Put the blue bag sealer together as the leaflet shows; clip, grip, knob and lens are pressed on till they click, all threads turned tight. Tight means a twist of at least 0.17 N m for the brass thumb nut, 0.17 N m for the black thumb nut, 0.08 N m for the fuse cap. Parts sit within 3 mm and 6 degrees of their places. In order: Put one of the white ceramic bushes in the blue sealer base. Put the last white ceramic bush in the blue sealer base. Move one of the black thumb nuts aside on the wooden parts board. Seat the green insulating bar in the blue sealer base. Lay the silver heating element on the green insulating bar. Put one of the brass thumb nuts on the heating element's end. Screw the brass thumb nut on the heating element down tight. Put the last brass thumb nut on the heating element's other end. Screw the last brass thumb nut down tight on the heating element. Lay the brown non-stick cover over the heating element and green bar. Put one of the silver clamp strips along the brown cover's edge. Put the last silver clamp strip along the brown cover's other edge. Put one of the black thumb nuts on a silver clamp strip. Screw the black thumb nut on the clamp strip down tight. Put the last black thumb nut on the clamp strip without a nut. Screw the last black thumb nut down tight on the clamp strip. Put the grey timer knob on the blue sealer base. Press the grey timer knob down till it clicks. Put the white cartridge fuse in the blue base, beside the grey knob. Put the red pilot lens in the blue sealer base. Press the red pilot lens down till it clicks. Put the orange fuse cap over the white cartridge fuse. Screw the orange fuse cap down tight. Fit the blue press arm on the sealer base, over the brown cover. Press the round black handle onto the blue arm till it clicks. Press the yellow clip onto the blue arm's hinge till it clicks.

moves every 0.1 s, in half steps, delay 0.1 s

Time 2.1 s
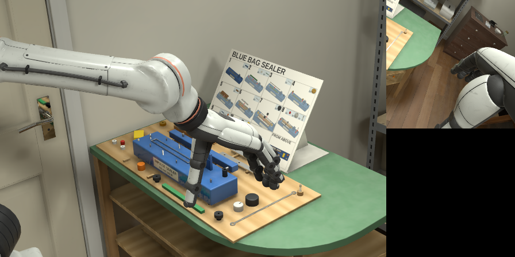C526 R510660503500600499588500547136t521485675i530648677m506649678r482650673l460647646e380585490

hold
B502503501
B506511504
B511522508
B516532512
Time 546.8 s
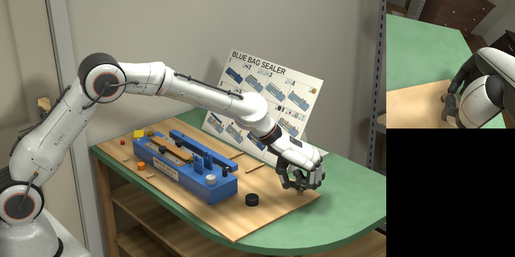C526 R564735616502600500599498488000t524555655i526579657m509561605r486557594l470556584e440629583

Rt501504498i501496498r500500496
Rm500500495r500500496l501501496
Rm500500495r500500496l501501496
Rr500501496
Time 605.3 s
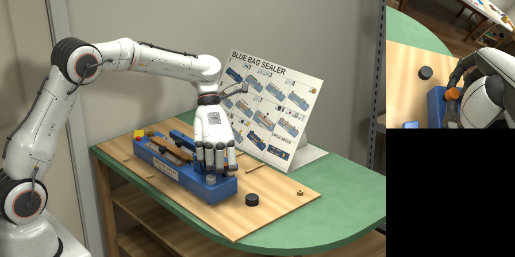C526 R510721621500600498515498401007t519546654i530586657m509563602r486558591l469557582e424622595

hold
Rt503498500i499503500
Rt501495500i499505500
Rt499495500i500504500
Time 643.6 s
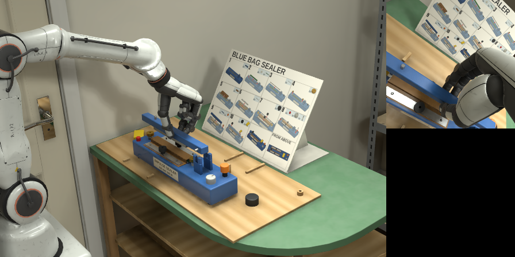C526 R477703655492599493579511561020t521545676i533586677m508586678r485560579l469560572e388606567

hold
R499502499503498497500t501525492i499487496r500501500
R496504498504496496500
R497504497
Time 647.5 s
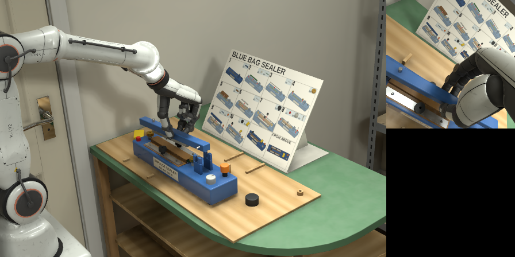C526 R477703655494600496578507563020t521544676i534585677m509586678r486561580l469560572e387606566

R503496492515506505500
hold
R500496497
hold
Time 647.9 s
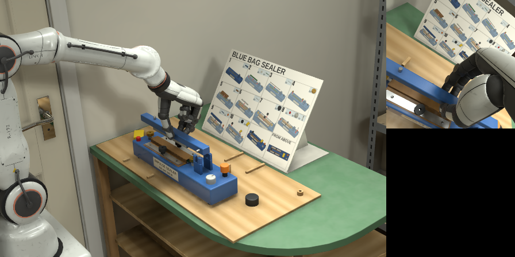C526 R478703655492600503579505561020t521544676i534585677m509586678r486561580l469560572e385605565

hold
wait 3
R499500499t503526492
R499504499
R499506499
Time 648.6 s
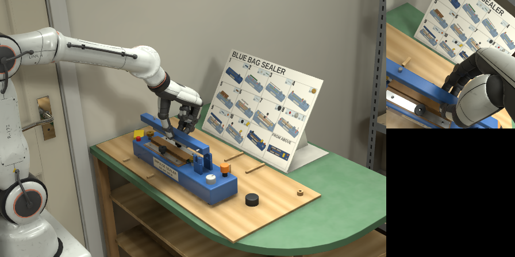C526 R478703655492600503579505561020t521544676i534585677m509586678r486561580l469560572e385605565

hold
R501498499
hold
hold
hold
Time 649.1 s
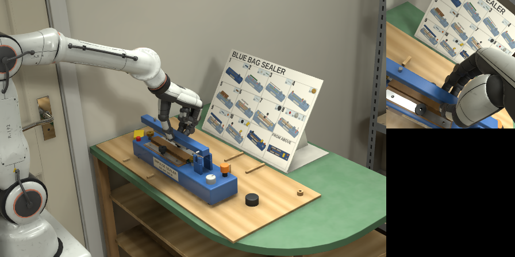C526 R478705655492600503579505561020t521544676i534585677m509586678r486561580l469560572e386605566

R499498499
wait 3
R500498497
R500502497
R499504499
R499502499
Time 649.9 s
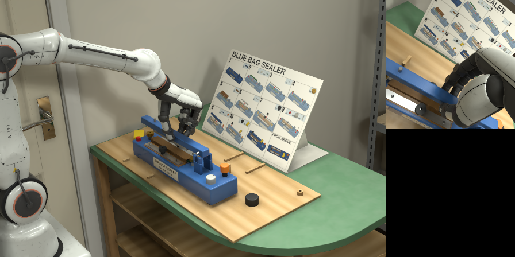C526 R478706655492600503579505561020t521544676i534585677m509586678r486561580l469560572e386605566

R499500499
R500500497
hold
R499498499
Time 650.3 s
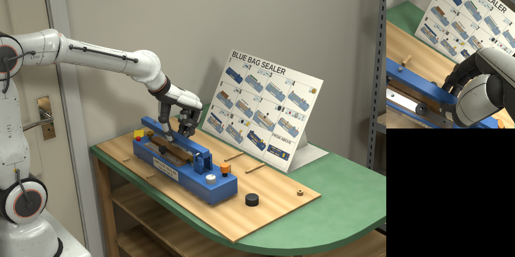C526 R478706655492600503579505561020t521544676i534585677m509586678r486561580l469560572e386605566

hold
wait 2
R500502497
R500506497
R499508499
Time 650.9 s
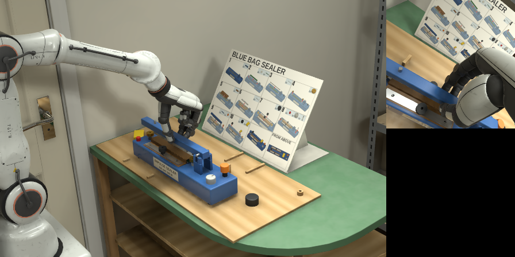C526 R478707655492600502579505561020t521544676i534585677m509586678r486561580l469560572e386605566

R499508499
R499510499
R499508499
R500506500
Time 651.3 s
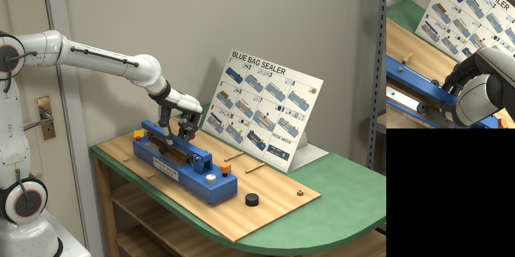C526 R477710655492600502579505561020t521544676i534585677m509586678r486561580l469560572e387606567

R501506499t504526492
R500504497
R499502499
R499498499
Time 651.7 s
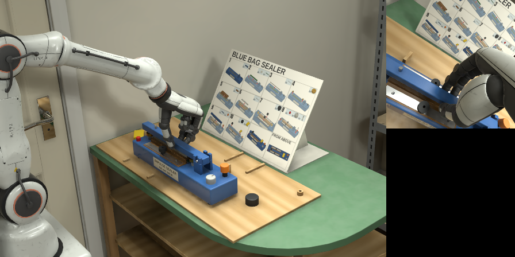C526 R478711655492600503579505561021t521544676i534586678m509586678r486561580l469560572e388606567

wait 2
R499500499t502514496i498493498m499492497
Rt500501500i500499500m500499500
Rt500499500i500501500m500501500
Rt500499500i500502500m500502500
Rt500499500i500502500m500502500
Rt500498500i500502500m500502500
Rt500495500i500505500m500506500r500499502l500499502
Rt500497500r500499506l501497507
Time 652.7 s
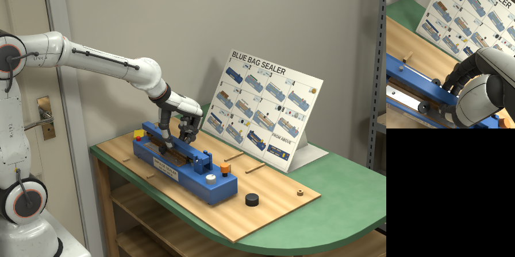C526 R477711655492600503579505561027t521541677i534589678m509589678r486561580l469560572e388606567

Rt500499500i500504500r500498505l501498505
Rr500498509l501498508
R500494497l501499506
R501486499r500499507l501499505
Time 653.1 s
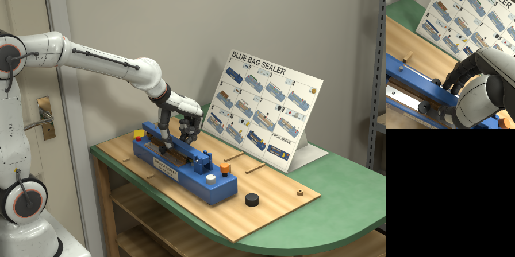C526 R477711655492600503579505561034t521538677i534594678m509594678r486558590l469556582e388606567

R501478499r500500503
R500470500r500499502l500500501
R499464499
R499462499r500500501
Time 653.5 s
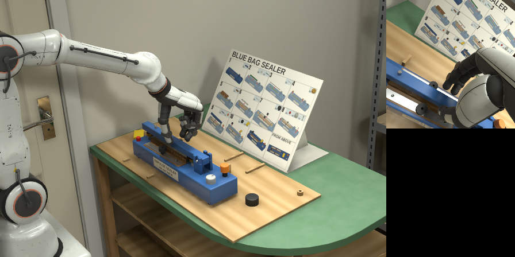C526 R478706655492600503579505561034t521538677i534594678m509594678r486557593l469556584e387606566

R500468497
hold
hold
hold
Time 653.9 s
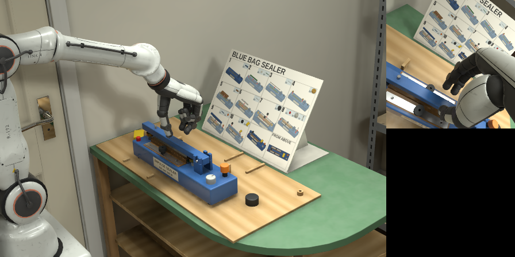C526 R478702655492600503579505561034t521538677i534594678m509594678r486557594l469556584e385605565

hold
R499494499t500495500i499505500m500505500
R503490497t500492500i499508500m500508500
R512492489i500507500
R525496477
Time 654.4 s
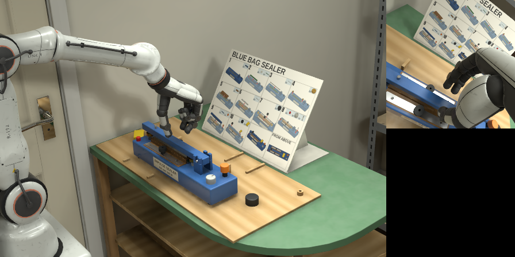C526 R478701655492600503579505561043t521534677i533598678m509599678r486557594l469556584e385605565

R544498456499500499500
R562498441
R577500427499500496500
R587500417497498494500
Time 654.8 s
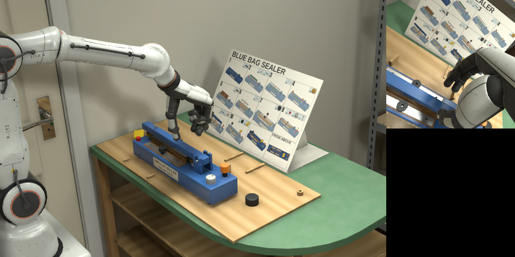C526 R487700647492600502579505561050t521531677i534602678m509602678r486557594l469556584e387606566

R590500415497500494500
R591504413497500494500
R590518415497500494500
R587534417497500494500
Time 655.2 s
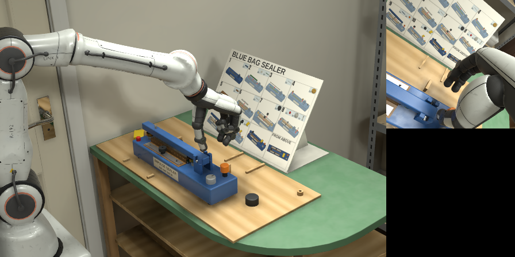C526 R509701626496600501579503562050t521531677i534602678m509602678r486557594l469556584e398607568

R580558424497500494500
R570576434
R548580452499500496500
R530572468
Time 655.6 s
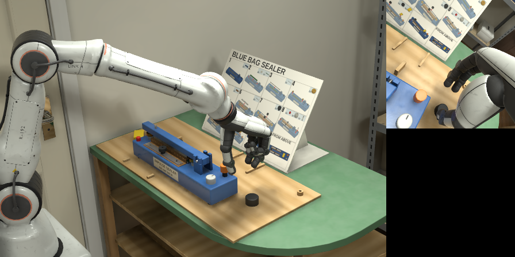C526 R526715611498600500579502562050t521531677i534602678m509602678r486557594l469556584e413611568

R512550486499502496500
R500528497
R496512501
hold
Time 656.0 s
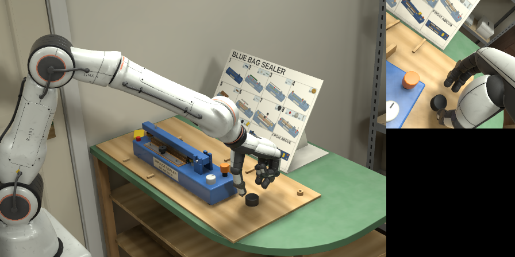C526 R529724608499600499579501561050t521531677i534602678m509602678r486557594l469556584e416612569

hold
hold
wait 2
R499498501
hold
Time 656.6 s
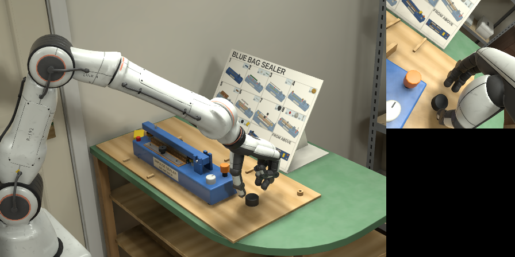C526 R529725608499600499579501561050t521531677i534602678m509602678r486557594l469556584e416612569

R499498501
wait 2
R497514500
R499528499
R497532497
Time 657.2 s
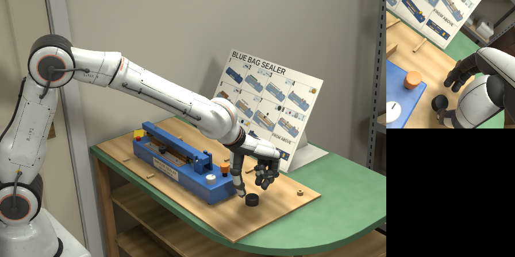C526 R529727608499600499579501561050t521531677i534602678m509602678r486557594l469556584e418613569

R499524499501500499500
R497520500
R497514500
R499508499
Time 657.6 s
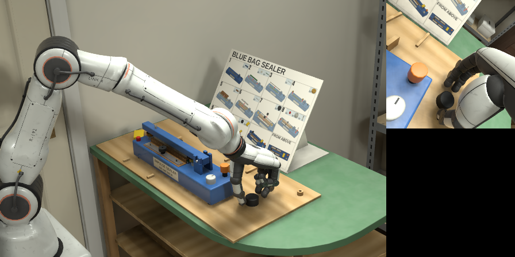C526 R529733608500600499579501561050t521531677i534602678m509602678r486557594l469556584e420614569

R499506499
hold
hold
Rt500504500i500498500m500497500
Rt500506500i500496500m500495500
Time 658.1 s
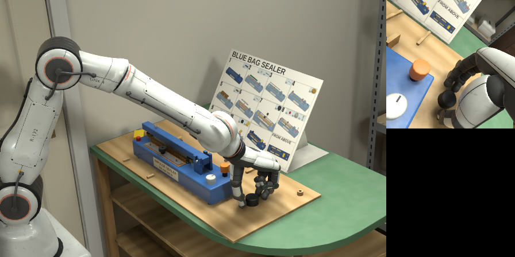C526 R529734608500600499579500561050t521531677i534602678m509602678r486557594l469556584e420614569

Rm500494500
Rt500506500i500496500m500494500
Rt500506500i500496501m500494500
Rt500506500i500496501m500494500
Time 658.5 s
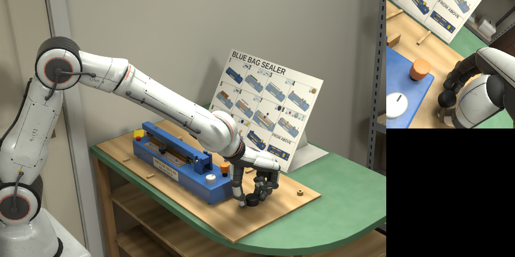C526 R529733608499600499579501561040t521534677i534596678m509594678r486557594l469556584e420614569

Rt500507500i500495500m500494500
Rt500507499i500492499m500494499
Rt500502499i500493499m500500499
Ri500494500
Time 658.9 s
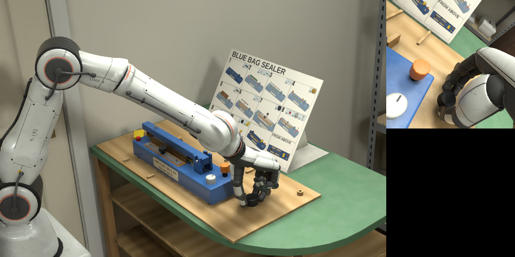C526 R529733608499600499579501561032t521537677i534590678m509590679r486557594l469556584e420614569

Rt501507499i499500500m500497499
Rt501513498i499498499m499494499r500500497l501500498
Rt502519496i499495498m499492498r500500496l501501496
Rt502519495i499493497m499492497r500500496
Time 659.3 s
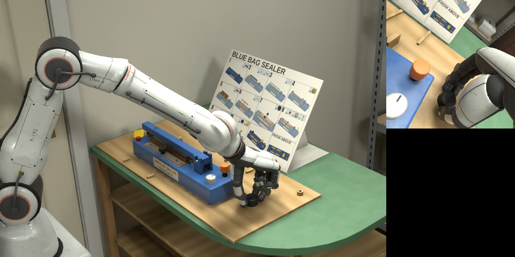C526 R529733608500600499579501561031t521537677i534589678m509589678r486557592l470556583e420614569

Ri499493498m500492497r500500496l501501496
Rt501518496r500500496l501501497
Rr500501496l501501497
Rm500491497r500501496l500501497
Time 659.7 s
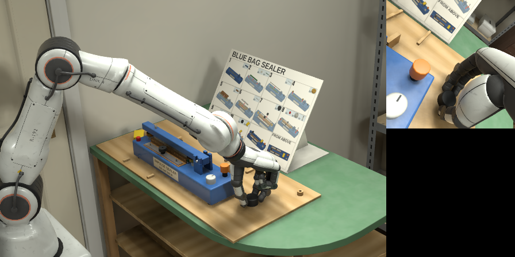C526 R529734608500600499579501561029t521538677i534589678m509589678r486557587l470558578e420614569

hold
R500498500r500501496l500501497
R500492500
R500482500500500500500r499501497l500501497
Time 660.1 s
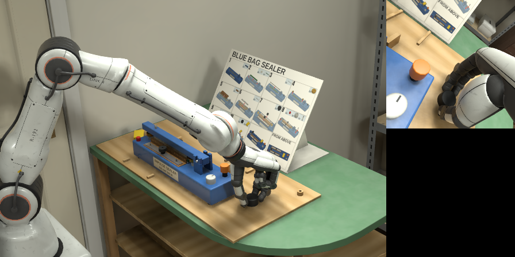C526 R529733608500600499579501561029t521539677i534589678m509589678r486558583l470559575e420614569

R497464500
R497448500t501517496r499502498
R493434504
R488426511
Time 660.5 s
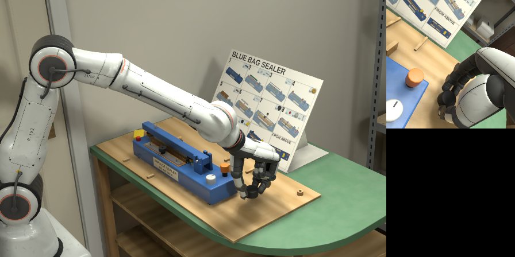C526 R528723609500600500579501561029t521539677i534589678m509590678r486560580l469559572e415612569

R474420525
R459422541
R442430558
R429438570
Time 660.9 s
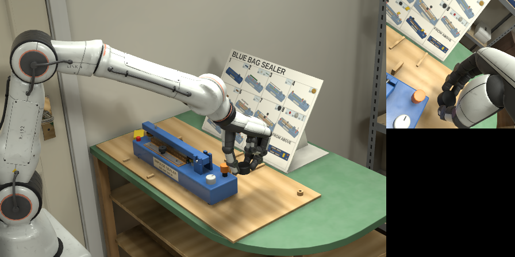C526 R522709615500600500579500561029t521539677i534589678m509590678r485560580l469559572e407609568

R425454575
R425470575
R422486577
R423496576
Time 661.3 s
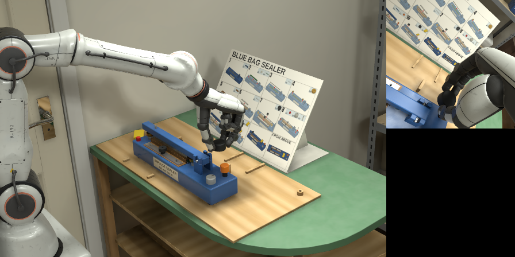C526 R504700634501600499579500561029t521539677i534589678m509590678r485560580l469559572e391606567

R425500575
R426498576
R425498575
R425498575
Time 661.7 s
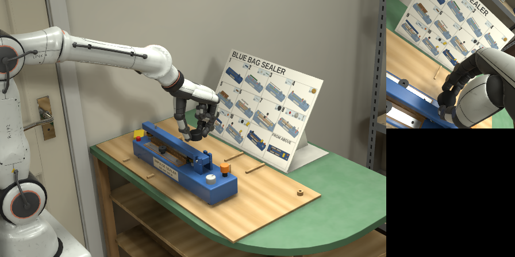C526 R489700649501600499579500561029t521539677i534589678m509590678r485560580l469559572e387606566

R425500575
R423500576
R425498575
R427498572
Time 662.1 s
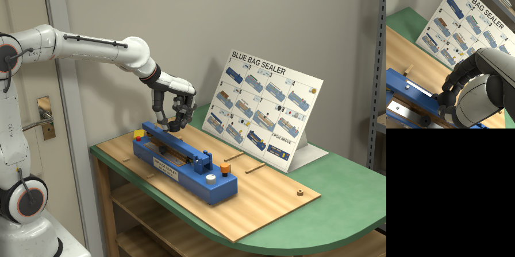C526 R471700667501600499579500562029t521539677i534589678m509590678r485560580l469559572e386605566

R441500559
R455500546
R471500528
R484500512
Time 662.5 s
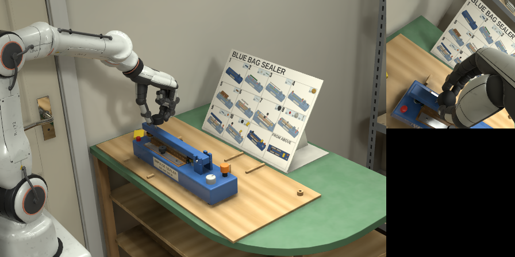C526 R461700678500600499579500562029t521539677i534589678m509590678r485560580l469559572e386606569

R494506503
R500510497
R502508496
R501502499t500517496m499490496r500501499
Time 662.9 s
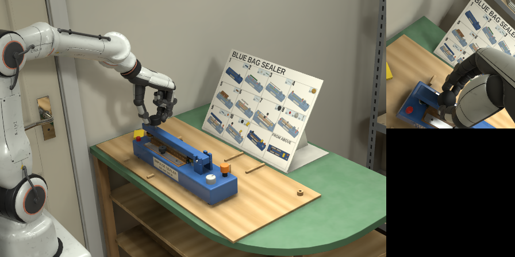C526 R460702679500600499579501562029t521539677i534589678m509590678r485560580l469559572e387606570

hold
hold
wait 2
R502498496
hold
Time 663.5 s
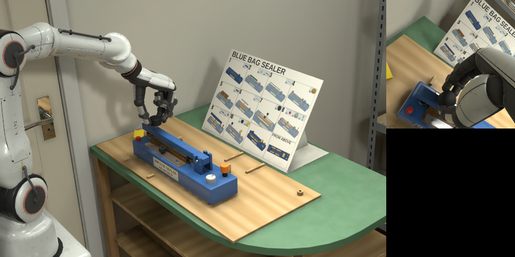C526 R460702679500600500579500562029t521539677i534589678m508589678r486561579l469559572e387606570

hold
hold
R500502497
R499504496501500499500
R499504496
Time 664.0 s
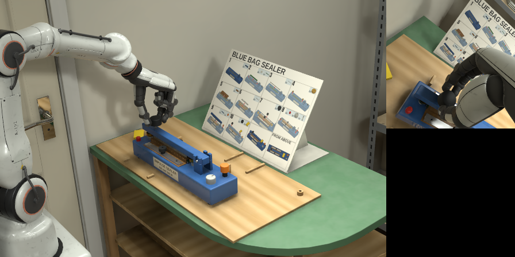C526 R460702678500600500579500562029t521539677i534589678m508589678r486561579l469559572e387606570

R500504497
R501504499
hold
R500500497
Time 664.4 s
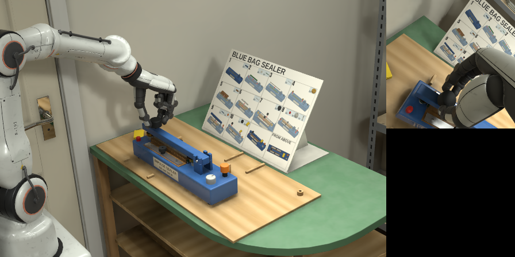C526 R460704678500600500579500562029t521539677i534589678m508589678r486561579l469559572e387606570

hold
hold
R500494497
R500488497
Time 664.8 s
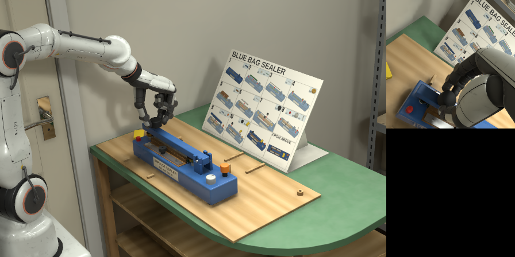C526 R460704678500600500579500562029t521539677i534589678m508589678r486561579l469559572e387606570

R500488497
hold
hold
hold
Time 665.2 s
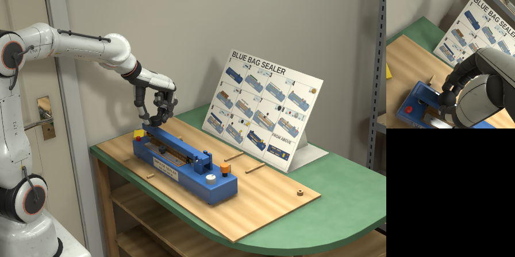C526 R460702678500600500579500562029t521539677i534589678m508589678r486561579l469559572e387606569

R500500500t500516496m500489495
R500502500
hold
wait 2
R500502497
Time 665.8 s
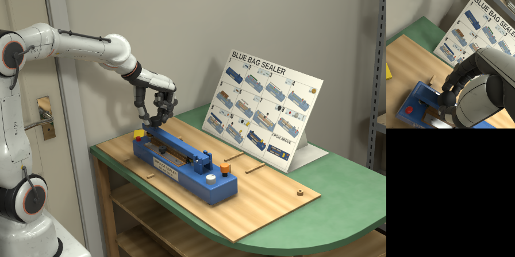C526 R460703678500600500579500562029t520538677i534588678m509589677r486561579l469559572e387606569

R500504497
R500504497
R501504499
hold
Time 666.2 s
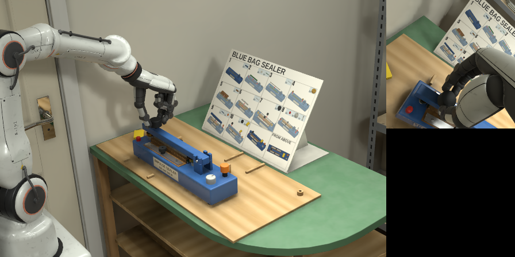C526 R460703678500600500579500562029t520538677i534588678m509589677r486561579l469559572e387606570

R500500497
hold
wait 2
R500502497
R500506497
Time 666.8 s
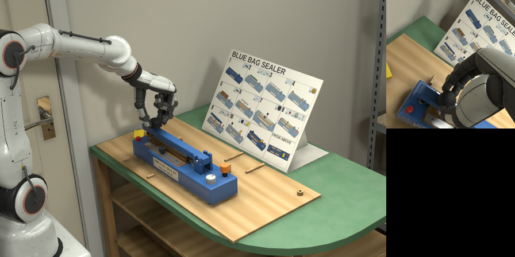C526 R460704678500600500579500562029t520538677i534588678m509589677r486561579l469559572e387606570

R500508497
R500506497
hold
hold
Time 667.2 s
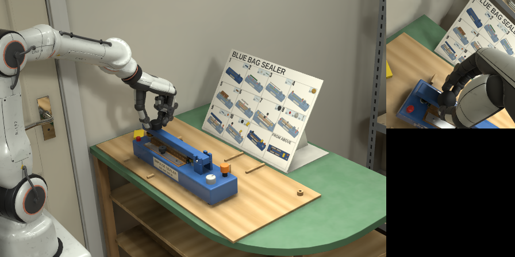C526 R460705678500600500579500562029t521538677i534588678m509589677r486561579l469559572e387606570

hold
Rt502528492i498488496m499485493r500500501l500499501
Rt504542485i497481493m499479490
Rt504545483i497480493m499477489
Rt504545483r500500499l501501500
hold
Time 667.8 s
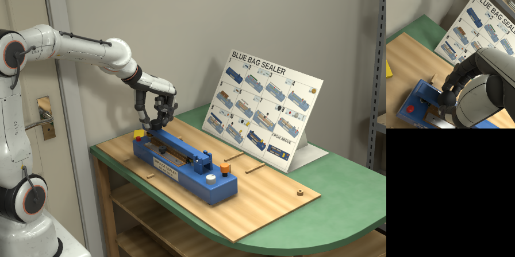C526 R460705678500600500579500562028t521539677i534587677m509588677r486561580l469559573e387606570

hold
R501502499
R501504499
R500508497
